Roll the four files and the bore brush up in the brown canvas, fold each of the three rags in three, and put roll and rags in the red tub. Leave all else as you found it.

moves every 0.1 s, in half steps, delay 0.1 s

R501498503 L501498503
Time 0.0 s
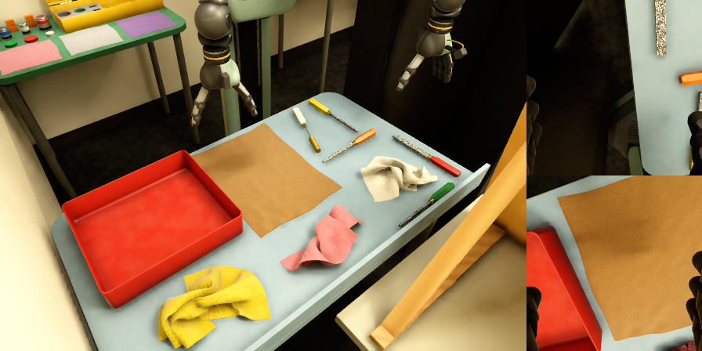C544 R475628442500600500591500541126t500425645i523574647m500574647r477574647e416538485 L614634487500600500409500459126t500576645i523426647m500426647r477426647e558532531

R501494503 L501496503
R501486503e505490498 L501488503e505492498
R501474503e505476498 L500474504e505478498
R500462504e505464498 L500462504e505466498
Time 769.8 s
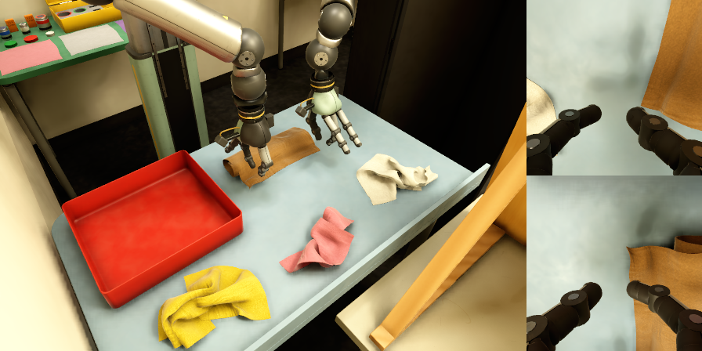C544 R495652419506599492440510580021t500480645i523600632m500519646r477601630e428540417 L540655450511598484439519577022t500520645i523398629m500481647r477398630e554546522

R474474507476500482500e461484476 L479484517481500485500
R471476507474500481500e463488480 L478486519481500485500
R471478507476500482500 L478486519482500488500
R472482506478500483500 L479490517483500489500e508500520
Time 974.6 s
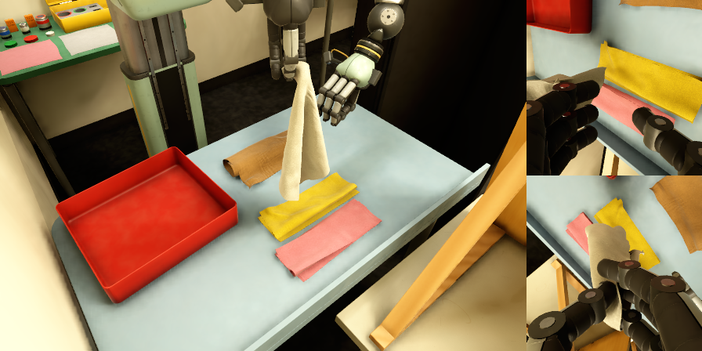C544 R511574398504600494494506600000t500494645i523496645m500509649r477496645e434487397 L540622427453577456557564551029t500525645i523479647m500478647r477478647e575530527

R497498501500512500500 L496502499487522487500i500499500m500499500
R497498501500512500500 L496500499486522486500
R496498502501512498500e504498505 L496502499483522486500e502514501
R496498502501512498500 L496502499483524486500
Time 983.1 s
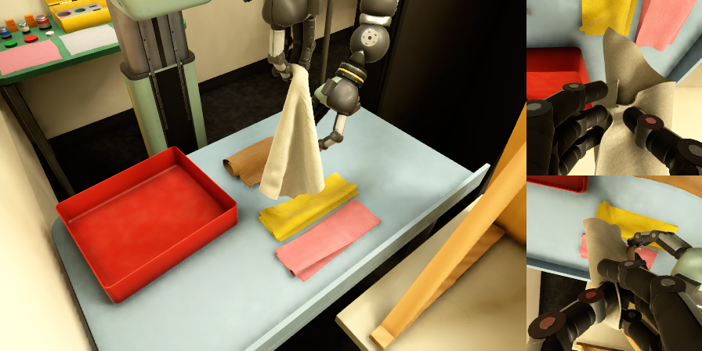C544 R511575397504600495555502584000t500494645i523496645m500509649r477496645e434486397 L525622402451574454561492421011t500516645i523486647m500487647r477487647e572533503

Lt500495500i500506500m500506500r500506500
Lt500495500i500506500m500506500r500506500
Lt500495500i500506500m500506500r500506500
Lt500494500i500506500m500507500r500506500
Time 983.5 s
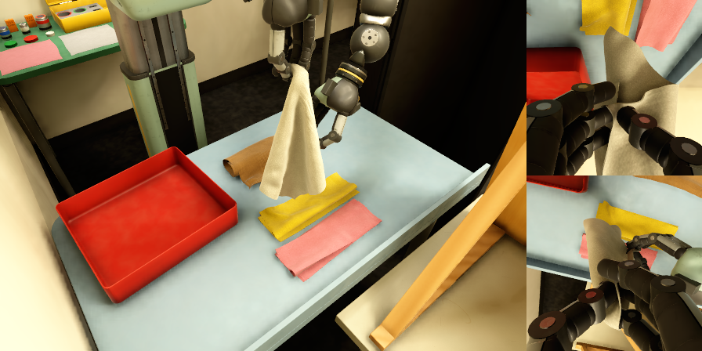C544 R511575397504600495555502584000t500494645i523496645m500509649r477496645e434486397 L525622402451574454561492421000t500511645i523493647m500493647r477493647e572533503

Lt500493499i500506499r500505499
Lt500496498i500502499m500505498r500502499
Lt500491496i500503498m500509496r500504498
Lt500487494i500504498m500511495r500505498
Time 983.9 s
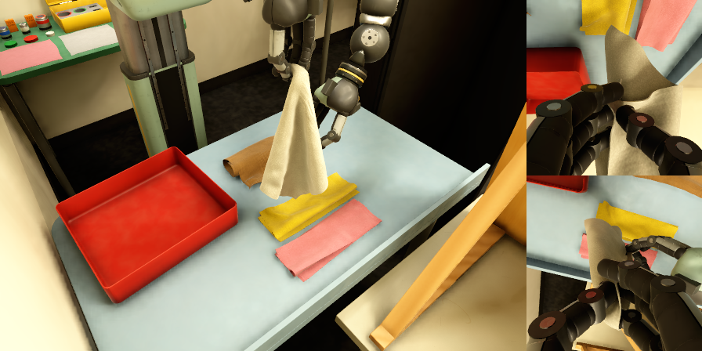C544 R511575397504600495555502584000t500494645i523496645m500509649r477496645e434486397 L525622402451574454561492421000t500510647i523499646m500494649r477499646e572533503

Lt500486494i500505498r500505498
hold
Lm500512495
hold
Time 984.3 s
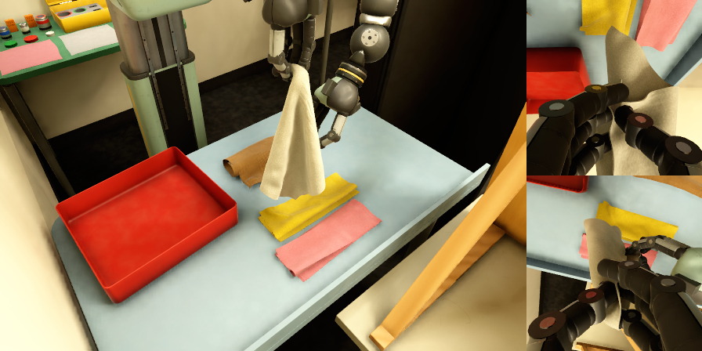C544 R511575397504600495555502584000t500494645i523496645m500509649r477496645e434486397 L525622402451574454561492421000t500509646i523503644m500493649r477503645e572533503

hold
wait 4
R497498501500498500500 L501496503501500498500
R496498502500492500500 L503494507502500497500
R494500501499484502500 L508490513503500495500
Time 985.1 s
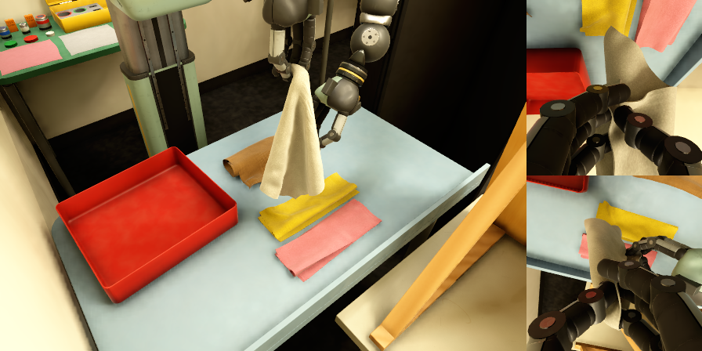C544 R511575397504600495554502584000t500494645i523496645m500509649r477496645e434486397 L525622402451574454561492421000t500508646i523504644m500492649r477504644e572533503

R494500501497478501500 L513488516506500494500
R494500501497474501500 L516484520508500491500
R493500503499470502500 L518484524508500491500
R493500503499466502500 L521482523508498488500
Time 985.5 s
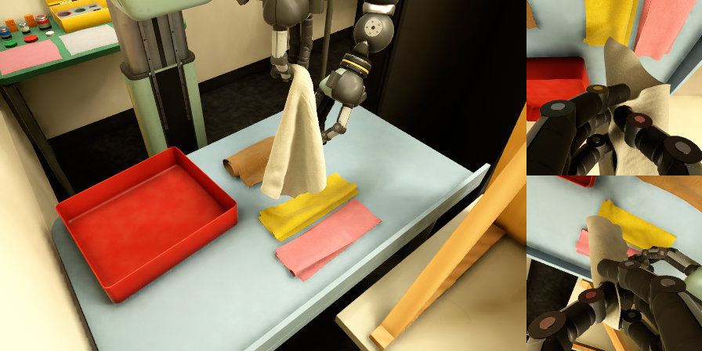C544 R511575397504600494538504592000t500494645i523496645m500509649r477496645e434486398 L529619406455579458561492421000t500508646i523504644m500492649r477504644e572529505

R493502503499466502500 L522482524511498488500
R493502503499468502500 L519480525510500488500e496468499
R493502503499470502500 L518480524509500489500e496468502
R495504504500474500500 L518480524509498489500
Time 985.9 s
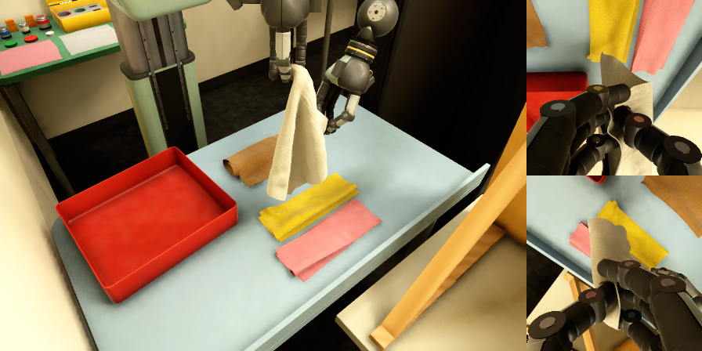C544 R510576398504600494514505599000t500494645i523496645m500509649r477496645e434484399 L534616412462585463561493421000t500507645i523504644m500492650r477504644e572523507

R494506506500476500500 L517478525510498488500
R494508506499476502500 L516478527510500488500
R494508506499476502500 L516476527510500488500
R493512507499476502500e504498505 L516474527510500488500
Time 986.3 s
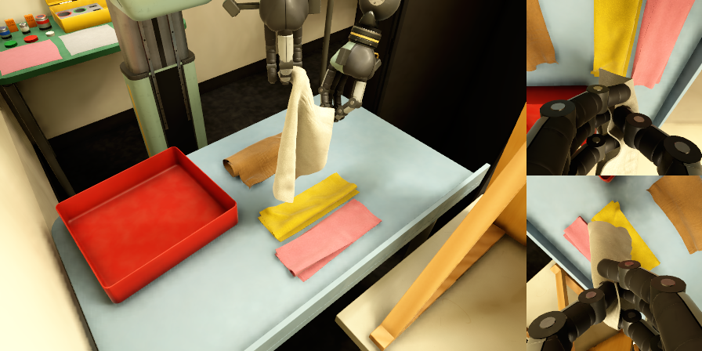C544 R510577399504600495498505600000t500494645i523496645m500509649r477496645e433484399 L538612416469590468561493421000t500507645i523504644m500492650r477504644e571517509

R493514507499476502500e505498503 L515472529512500486500
R493516507502476501500e506504502 L512474529512500486500
R493520507502476501500e506508499 L511474527512500486500
R493520507499478502500 L510476525513500487500
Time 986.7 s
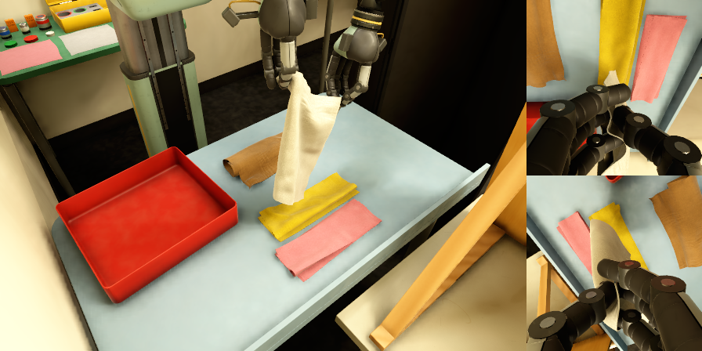C544 R509581400503600496477505597000t500494645i523496645m500509649r477496645e434484399 L543606424479595477560494421000t500507645i523504644m500492650r477504644e570511510

R493522507499476502500 L509478523513500487500
R492532509502474501500 L508482524513500484500
R490542508502472501500 L505482525514500483500
R490550508502470501500 L503484524517500482500
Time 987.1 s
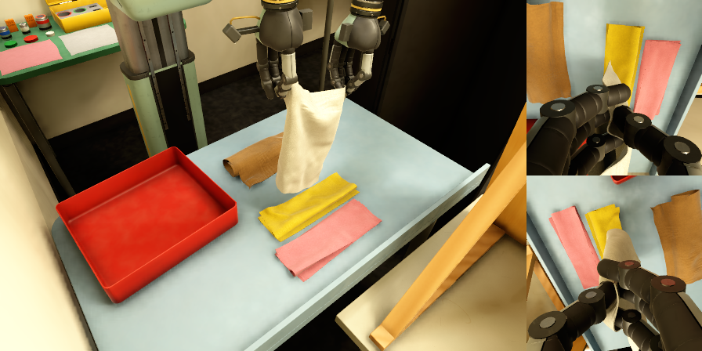C544 R508588402503600497459504591000t500494645i523496645m500509649r477496645e435485399 L546602429490598486560495420000t500507645i523504644m500492650r477504644e567505509

R490554508501472503500 L503486521517500482500
R493546507499478502500 L502488516512500486500e480474472
R495532504500484500500 L499492512508500491500
R495516504 L497494508
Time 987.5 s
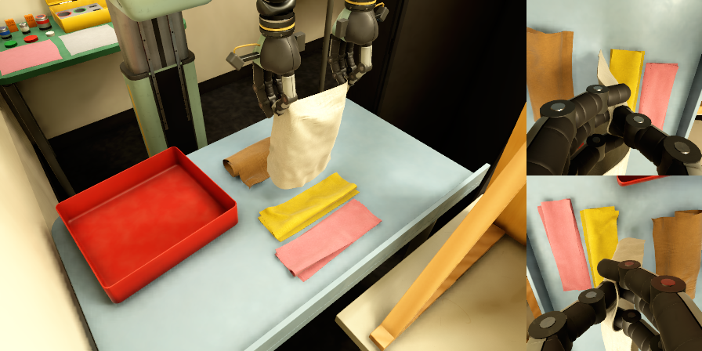C544 R507598403502600497443503582000t500494645i523496645m500509649r477496645e438490398 L547600433501600495559496420000t500507645i523504644m500491650r477504644e563499504

R496504502 L497496505502500497500
L499498502501500498500
R497498501500498500500 L497498501
hold
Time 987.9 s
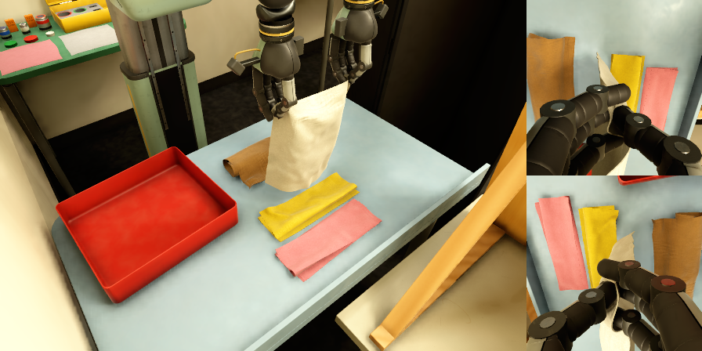C544 R507600403502600497441503581000t500494645i523496645m500509649r477496645e438491397 L547599434502600497559496420000t500507645i523504644m500491650r477504644e562498503

hold
hold
hold
L496500499
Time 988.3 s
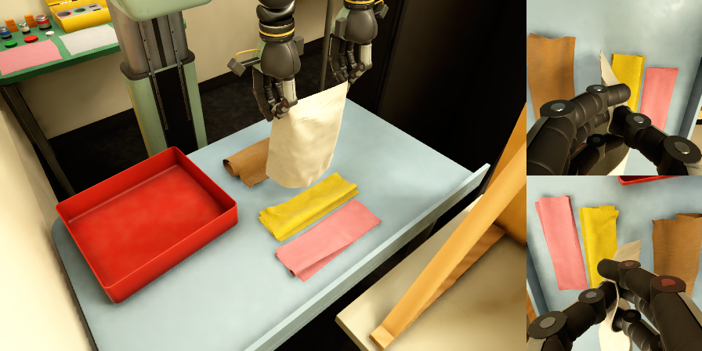C544 R507600403502600498440503580000t500494645i523496645m500509649r477496645e438491397 L547599434502600497559496420000t500507645i523504644m500491650r477504644e562498503

hold
L496498499
hold
hold
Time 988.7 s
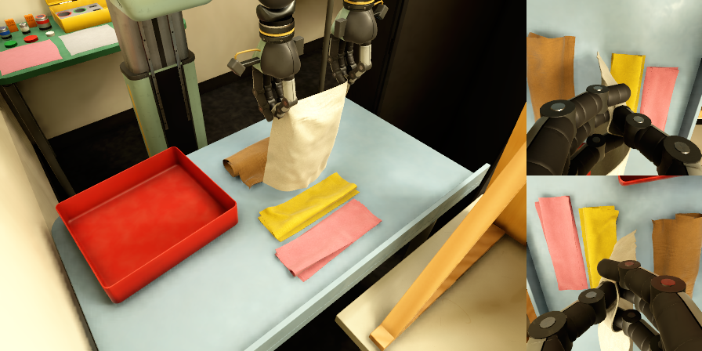C544 R507600403502600498440503580000t500494645i523496645m500509649r477496645e438491397 L547599434502600497559496420000t500507645i523504644m500491650r477504644e562498502

hold
hold
hold
hold
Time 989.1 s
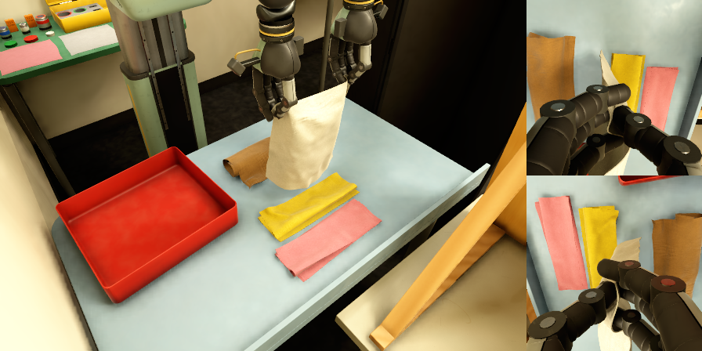C544 R507600403502600498440503580000t500494645i523496645m500509649r477496645e438491397 L547599434502600497559496420000t500507645i523504644m500491650r477504644e562498502

hold
hold
hold
hold
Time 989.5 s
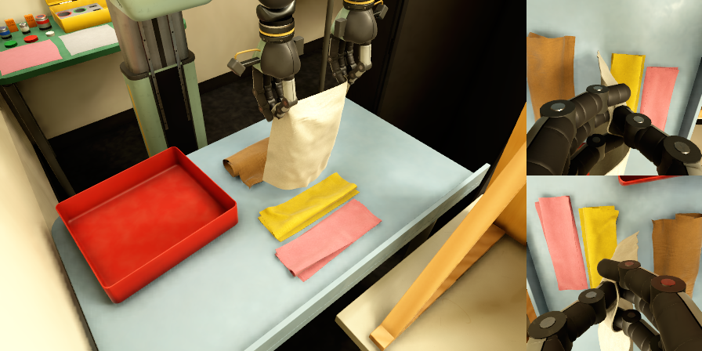C544 R507600403502600498440503580000t500494645i523496645m500509649r477496645e438491397 L547599434502600497559496420000t500507645i523504644m500491650r477504644e562498502

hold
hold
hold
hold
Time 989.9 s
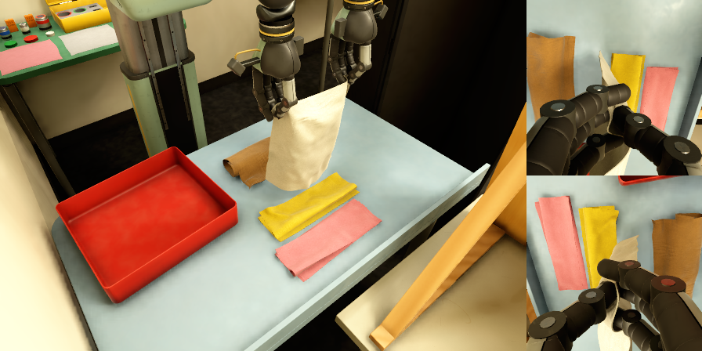C544 R507600403502600498440503580000t500494645i523496645m500509649r477496645e438491397 L547599434502600497559496420000t500507645i523504644m500491650r477504644e562498502

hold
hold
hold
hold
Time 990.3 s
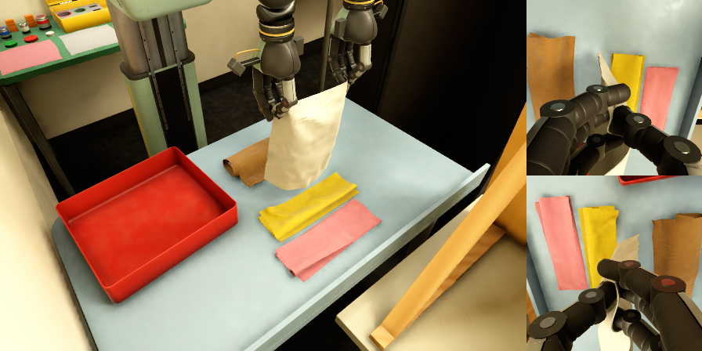C544 R507600403502600498440503580000t500494645i523496645m500509649r477496645e438491397 L547599434502600497559496420000t500507645i523504644m500491650r477504644e562498502

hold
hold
L498498503500504500500
R496498499500496500500 L501498506501510498500
R496498499500494500500 L504498508502516497500
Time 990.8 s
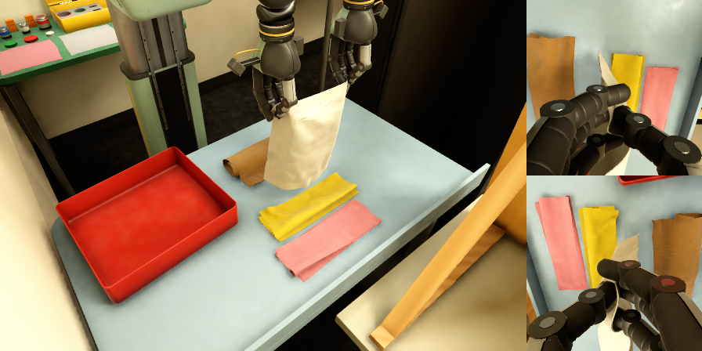C544 R507600403502600498440503580000t500494645i523496645m500509649r477496645e438491397 L547599434502600497558496419000t500507645i523504644m500491650r477504644e562498503

R496498499500492500500 L507498507503520495500
R496498499500490500500 L509498508503522495500
R496498499498490499500 L509498508503520495500
R496498502498492499500 L506498509502516497500
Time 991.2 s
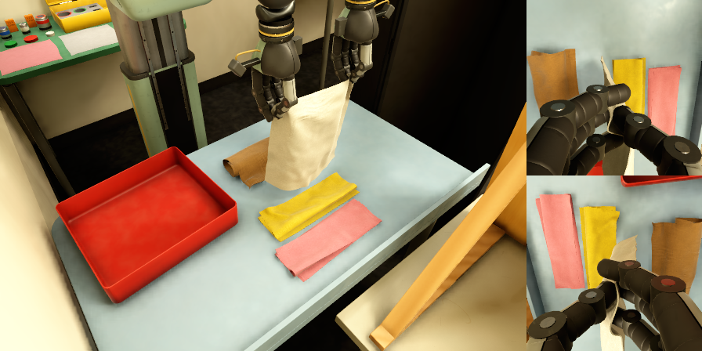C544 R507599403501600498436503576000t500494645i523496645m500509649r477496645e438490397 L549599435504600499546497411000t500507645i523504644m500491650r477504644e562497503

R496498502 L503498507501512498500
R497498501500498500500 L501498503501506498500
hold
hold
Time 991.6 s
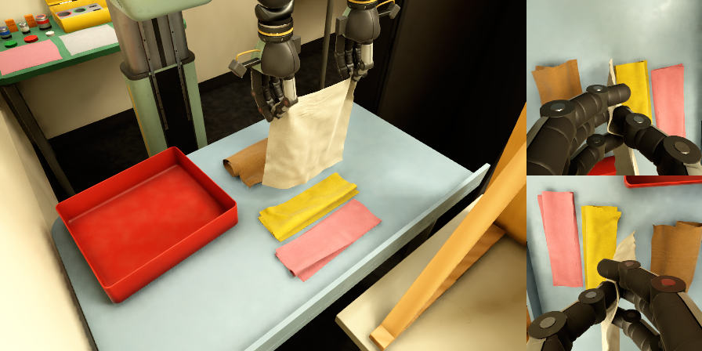C544 R506599403502600497433504574000t500494645i523496645m500509649r477496645e438490397 L551599437506600500538497408000t500507645i523504644m500491650r477504644e562496503

hold
hold
hold
hold
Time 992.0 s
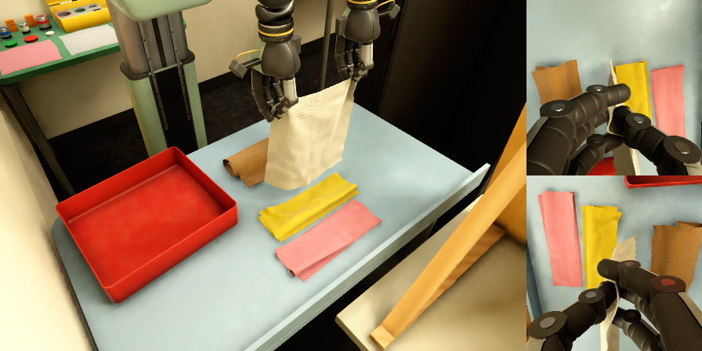C544 R507599403502600497433503574000t500494645i523496645m500509649r477496645e438490398 L551599436506600500538498408000t500507645i523504644m500491650r477504644e562496503

hold
hold
hold
hold
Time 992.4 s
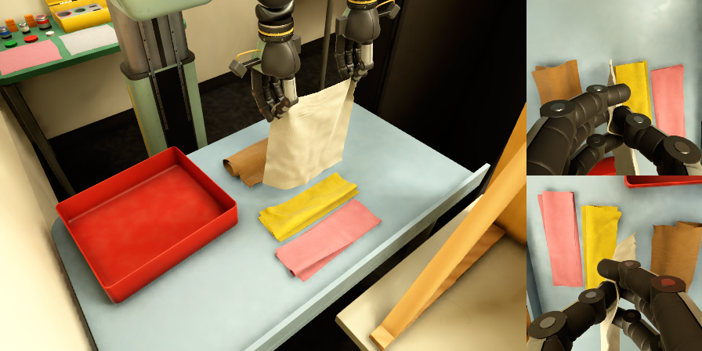C544 R507599403502600497433503574000t500494645i523496645m500509649r477496645e438490398 L551599436506600500538497408000t500507645i523504644m500491650r477504644e562496503

hold
hold
hold
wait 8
R494500506 L494498506
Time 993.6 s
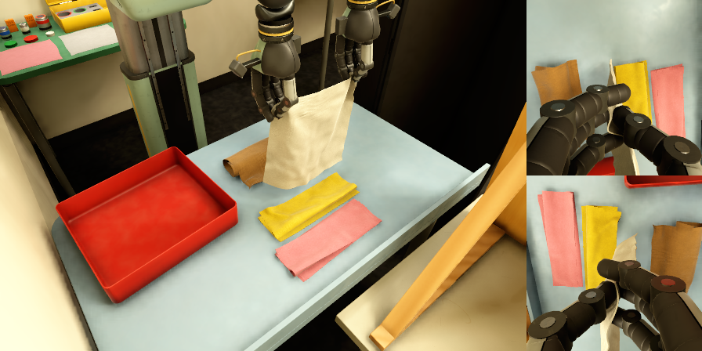C544 R507599403502600497433503574000t500494645i523496645m500509649r477496645e438490397 L551599436506600500538497408000t500507645i523504644m500491650r477504644e562496503

R491500511 L491498511
R485500516502500501500 L485500516502500501500
R480500523e496494499 L480500523
R477502528502500501500e496494499 L477502528502500501500
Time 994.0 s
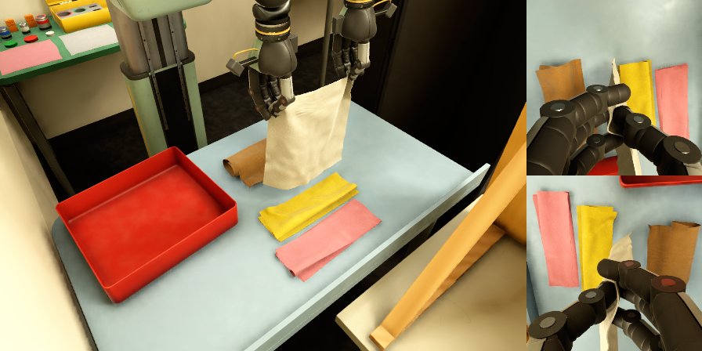C544 R505600405501600498433503574000t500494645i523496645m500509649r477496645e438490397 L549600439506600500538498408000t500507645i523504644m500491650r477504644e562496504

R475502531502500501500e495498497 L475502531502500501500
R473502533502500501500e493500496 L473504533
R472504532502500501500e495500497 L473504533503500502500
R475504531e495500497 L475504531
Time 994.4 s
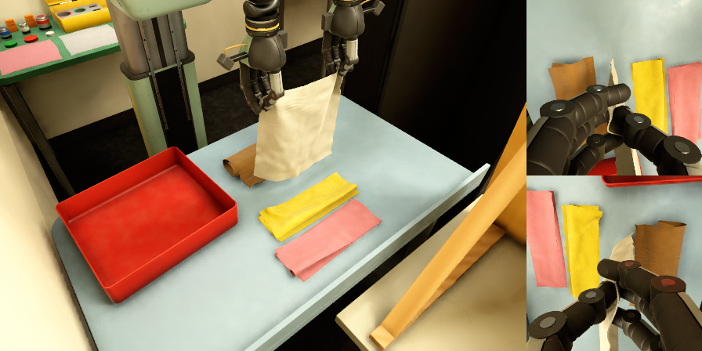C544 R500601412501600499433501574000t500494645i523496645m500509649r477496645e436489397 L544601446505600501538499408000t500507645i523504644m500491650r477504644e563496507

R478504526502500501500e498502496 L478504526
R482506519e499504497 L481504521
R485508516502500501500e502504497 L487506516502500501500
R490508512 L491508511
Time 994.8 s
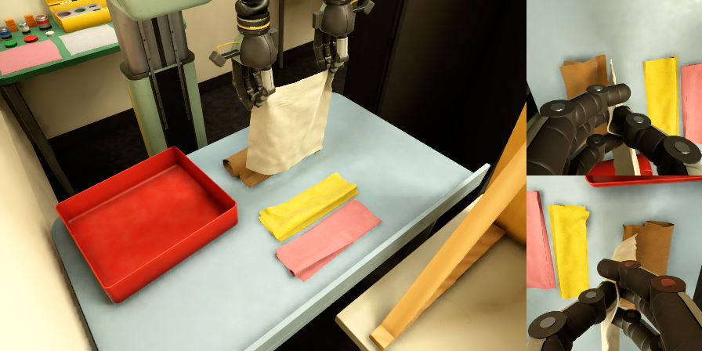C544 R496602417500600500433500574000t500494645i523496645m500509649r477496645e435489396 L540602451504600502538501408000t500507645i523504644m500491650r477504644e564497510

R493508507 L493510507
R495512504 L494512506
R495514504 L495514504
R495516504 L493514503
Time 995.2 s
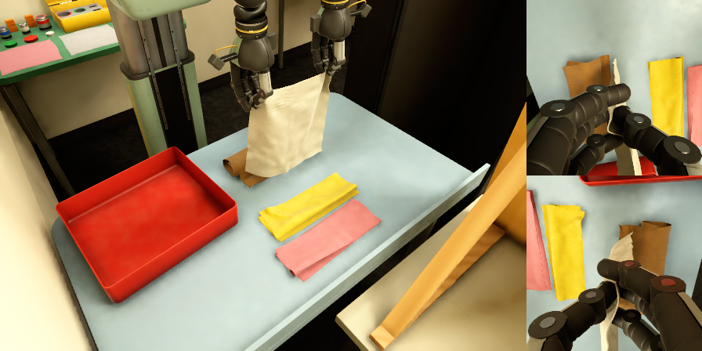C544 R495604419500600500433500574000t500494645i523496645m500509649r477496645e436490396 L539604452504600503538501408000t500507645i523504644m500491650r477504644e565498510

R494516501 L494516501
R499516494 L499516497
R504518491 L504516491e507520490
R509518487 L508516484e509528487
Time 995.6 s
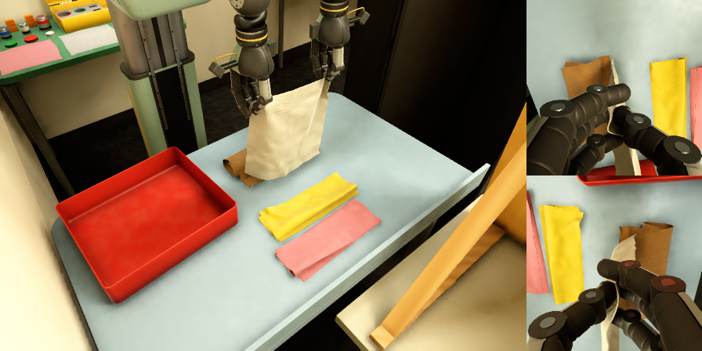C544 R495609418500600500433500574000t500494645i523496645m500509649r477496645e438492395 L539609452504600503538502408000t500507645i523504644m500491650r477504644e565500508

R512518482 L512518482e507526483
R515522477 L515522477
R515526474 L518524473
R516526472 L519524472
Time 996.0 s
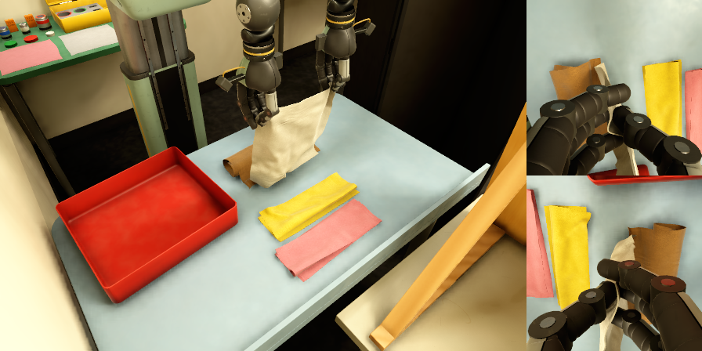C544 R498614414499600500433499574000t500494645i523496645m500509649r477496645e440496395 L543613447503600503538502408000t500507645i523504644m500491650r477504644e567505505

R517526471 L519524472498500499500
R519526472 L518526473
R518524473 L517524475e499526476
R515522477 L517524475e501534477
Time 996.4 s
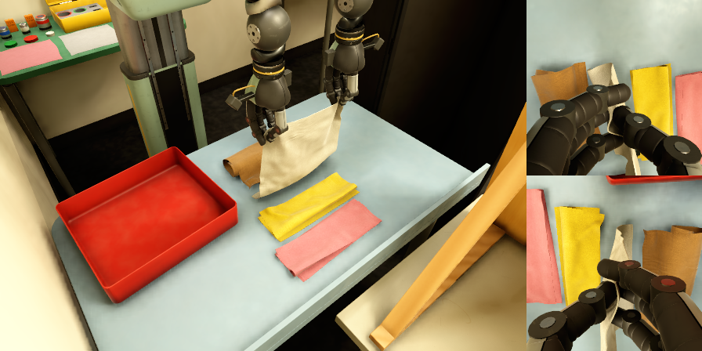C544 R503620407499600500433499574000t500494645i523496645m500509649r477496645e443501394 L547619441504600503538501408000t500507645i523504644m500491650r477504644e566509500

R514522478e509536489 L515522477e502532479
R509518482e505532489 L509516482
R505510489e505520496 L505510489
R502502497
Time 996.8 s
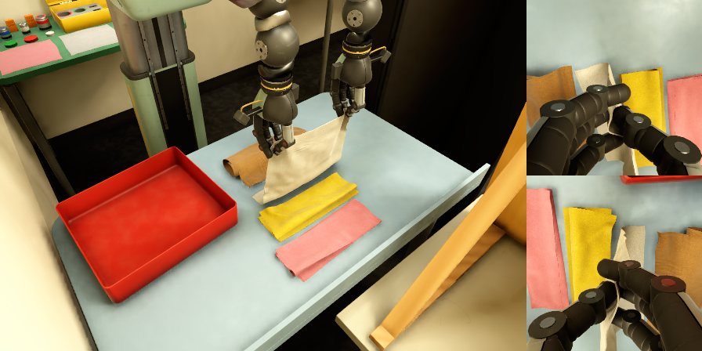C544 R506624403499600500433499574000t500494645i523496645m500509649r477496645e445507393 L551624437504600503538501408000t500507645i523504644m500491650r477504644e567515496

L497498501
hold
hold
hold
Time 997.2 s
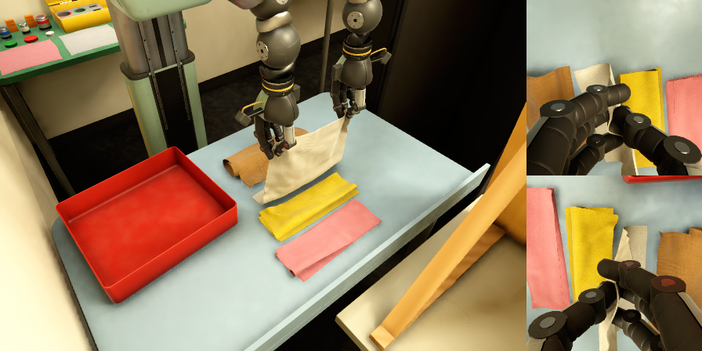C544 R507624403500600500433500574000t500494645i523496645m500509649r477496645e446508393 L551624436504600503538501408000t500507645i523504644m500491650r477504644e567515496

hold
R496500499
hold
R497498501
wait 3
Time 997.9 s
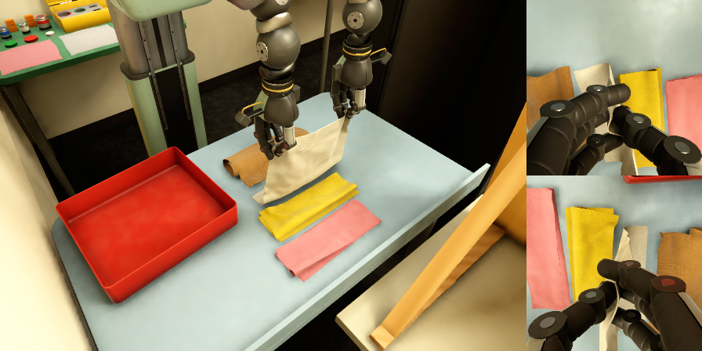C544 R507625403500600500433500574000t500494645i523496645m500509649r477496645e446508393 L551624436504600503538501408000t500507645i523504644m500491650r477504644e567515496

hold
R502500494500498500500 L497498501500498500500
R507504486500496500500e505518496 L497500501500496500500
R509506482500496500500e504524493 L497502501500496500500
R508508484500496500500e504526493 L497504501500496500500
